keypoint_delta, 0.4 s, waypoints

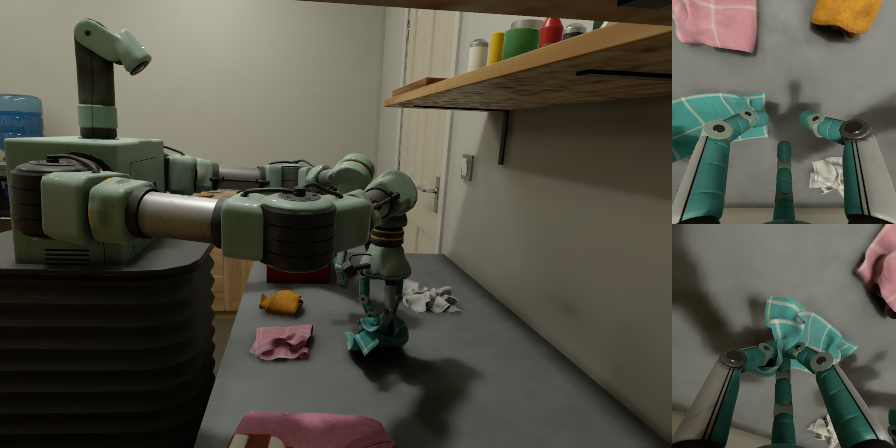R 100 345 806, 0 100 0, -17 0 99, 0, tips 0 -13 148, 5 2 148, -5 2 148. L 44 329 997, 0 100 0, -57 0 82, 40, tips 0 28 146, 24 -14 147, -24 -14 147. Base. Camera 443, 1 20 98, 100 -4 0

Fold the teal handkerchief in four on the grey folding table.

R500479493516500484500501514t500519490i478487483m524488483 L500500500503500496497500504t500500500i500500499m499500499 B500500500
